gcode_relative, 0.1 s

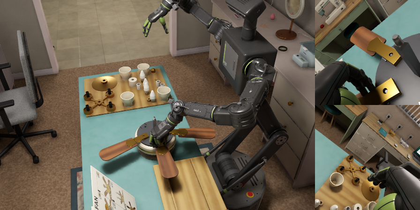R 406 -274 432, 0 0 -100, 100 0 0, 96, tips 15 -12 123, 21 106 124, 4 106 125, -13 107 122, -28 104 102. L 518 246 124, 1 5 -100, -100 -6 -1, 23, tips 14 -26 124, 25 -64 125, 6 -65 126, -10 -40 59, -20 -38 54. Base. Camera 722 1291 1220, -15 -76 -63, -98 22 -4

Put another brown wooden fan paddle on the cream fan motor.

T2 G91 G1 X0.0 Y0.2 Z-1.0 A-0.6 B-0.2 C0.0 S8.4
